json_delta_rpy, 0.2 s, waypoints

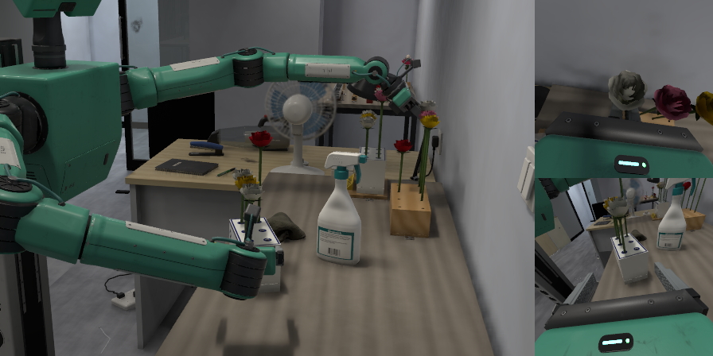R 602 -224 138, -24 94 -25, 97 25 2, 110. L 914 532 268, 73 6 -68, 9 -100 0, 5. Base. Camera 930 -1322 630, -24 93 -29, 97 26 1

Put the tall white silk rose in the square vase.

{"right": {"position": {"x": -0.1, "y": -0.1, "z": 0.0}}, "left": {"position": {"x": -1.5, "y": 0.5, "z": 43.8}, "rotation": {"roll": 0.7, "pitch": 0.2, "yaw": 0.0}, "grip": 0.06}}
